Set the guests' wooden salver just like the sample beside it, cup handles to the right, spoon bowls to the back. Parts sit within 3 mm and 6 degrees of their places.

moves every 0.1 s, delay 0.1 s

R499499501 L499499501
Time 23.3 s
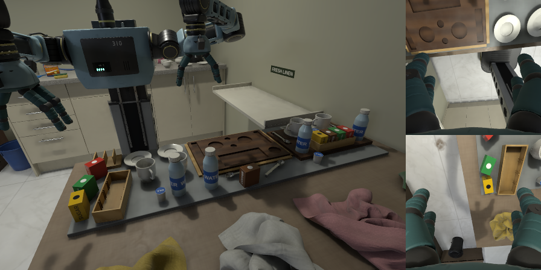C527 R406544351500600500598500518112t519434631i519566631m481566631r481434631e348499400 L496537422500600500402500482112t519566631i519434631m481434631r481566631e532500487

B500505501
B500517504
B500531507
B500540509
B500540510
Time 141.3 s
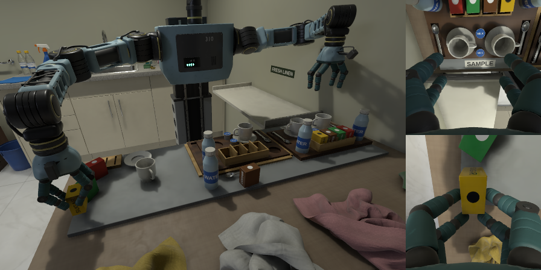C527 R422585339500600500592500539026t518479631i519521631m481514629r481486629e400520412 L613551440500600500403500474079t519548631i519453632m481452631r481548631e619510516

hold
hold
R500499501
hold
hold
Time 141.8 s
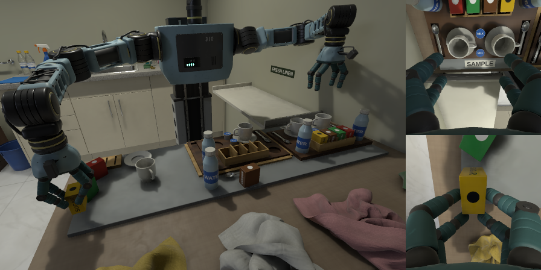C527 R422585339500600500592500539026t518479631i519521631m481514629r481486629e400520412 L613551440500600500403500474079t519548631i519453632m481452631r481548631e619510516

hold
hold
R508498500
R516498500
R521504499
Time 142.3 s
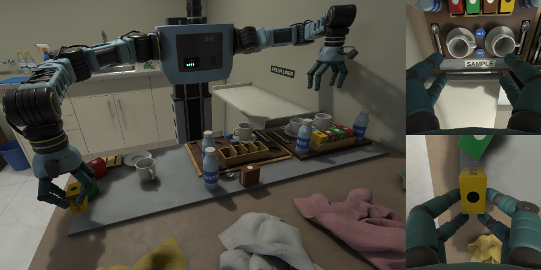C527 R424584339500600500592500539026t518479631i519521631m481514629r481486629e401520412 L613551440501600500403500474079t519548631i519453632m481452631r481548631e619510516

R520511499
R513516500501500499500
R506516501
R502512501
R500508501
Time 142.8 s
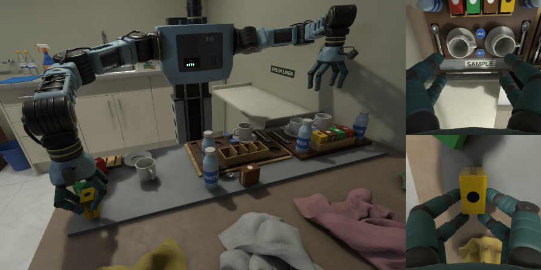C527 R430590339500600501592499539026t518479631i519521631m481514629r481486629e404523410 L613551440500600500403500474079t519548631i519453632m481452631r481548631e619510516

hold
hold
R500500501
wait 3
Rt500503499i500496499
Rt500501500i500499500
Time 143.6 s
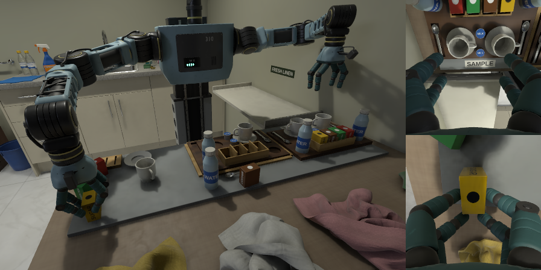C527 R430591339500600501592499539026t518479631i519521631m481514629r481486629e404523410 L613551440500600500403500474079t519548631i519453632m481452631r481548631e619510516

Rt500498500i500502500m500502500r500498500
Rt500496500i500504500m500504500r500496500
Rt500493500i500507500m500510501r500491501
Rm500511502r500490502
Rt500497500i500503500m500510502r500491502
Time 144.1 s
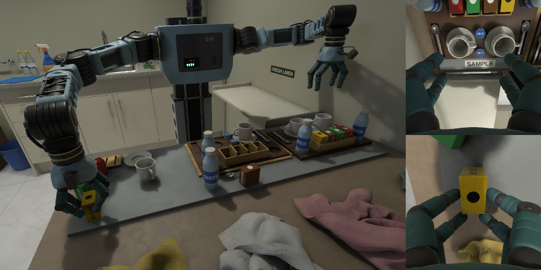C527 R430591339500600501592499539037t518474631i519526631m481519629r481480629e404523410 L613551440500600500403500474079t519548631i519453632m481452631r481548631e619510516

Rr500494501
R499495501r500496501
R499487501m500502500
R498478503499506500500
R496471507500519500500
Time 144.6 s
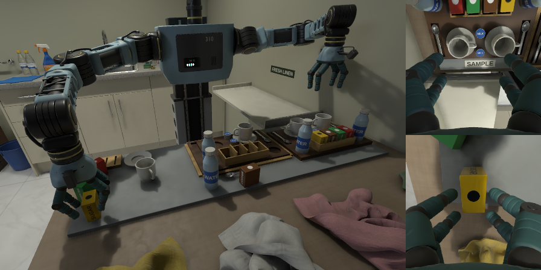C527 R430589339501600501592499539040t518472631i519528631m481527631r481473631e403522410 L613551440500600500403500474079t519548631i519453632m481452631r481548631e619510516

R492472511500533500500t500490500i500510500m500511500r500489500
R489478515500543500500t500488500i500512500m500512500r500487500e484491510
R487486517500548500500m500511500r500489500e482491513
R486492519500550500500
R486495519501550500500
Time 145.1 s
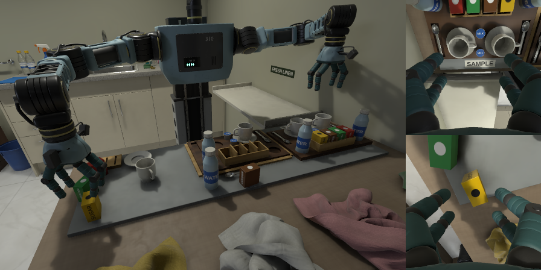C527 R426579343500600500599500486062t518461631i519538631m481538631r481461631e395518415 L613551440500600500403500474079t519548631i519453632m481452631r481548631e619510516

R486497518501550500500
R486498518501550500500
R487499518500550500500
R487500518500551500500
R486501519500551500500
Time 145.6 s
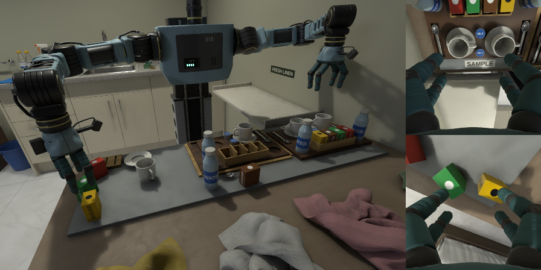C527 R419579351500600500562500422064t518460631i519540631m481540631r481460631e388518422 L613551440500600500403500474079t519548631i519453632m481452631r481548631e619510516

R485501520500550500500
R483502522500550500500
R484506520500544500500
R488510515500532500500
R493512509500518500500
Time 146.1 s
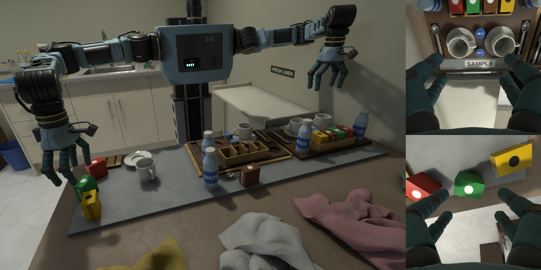C527 R412580359499600500495500400064t518460631i519540631m481540631r481460631e382517430 L613551440500600500403500474079t519548631i519453632m481452631r481548631e619510515

R497508505
hold
hold
hold
R500505501500500499500
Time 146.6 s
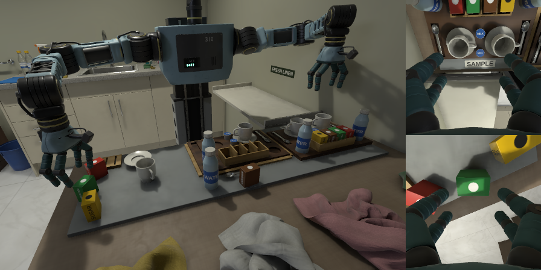C527 R411583360499600500484500401064t518460631i519540631m481540631r481460631e381518430 L613551440500600500403500474079t519548631i519453632m481452631r481548631e619510515

R500511501
R500517501
R500518501
R500516501e502500497
R500512501
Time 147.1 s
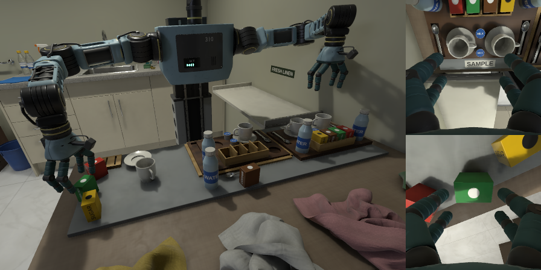C527 R411589360500600500484500401064t518460631i519540631m481540631r481460631e382519430 L613551440501600500403500474079t519548631i519453632m481452631r481548631e619510515

R500506501
hold
hold
Rt500506500i500494500m500494500r500505500
Rt500502500i500497500m500497500r500502500
Rt500505499i500492499m500491499r500508499
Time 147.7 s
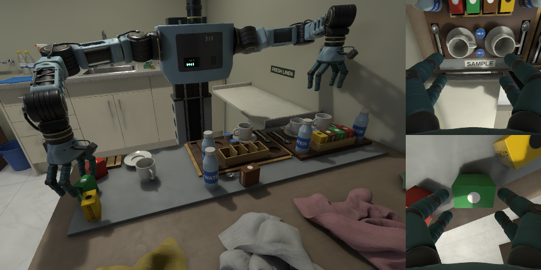C527 R411591360500600500484500401059t518463631i519538631m481538631r481462631e382518429 L613551440501600500403500474079t519548631i519453632m481452631r481548631e619510516

Rt500505500i500495500m500495500r500505500
Ri500495500m500495500r500505500
Rt500505500i500496500m500496500r500505500
Ri500494500m500495500r500506500
Rt500505500i500491499m500492499r500509499
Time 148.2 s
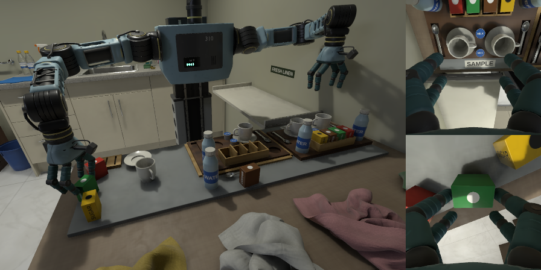C527 R411591360500600500484500401048t518468631i519532631m481531631r481469631e382518429 L613551440501600500403500474079t519548631i519453632m481452631r481548631e619510516

hold
R500497501t500507499i500490498m500493499r500507498
R499494501t500506499i500491498m500496499r500503499
R499490501t500505499i500493499m500499500r500499500
R500486501t500504500i500494500m500502501r500497501
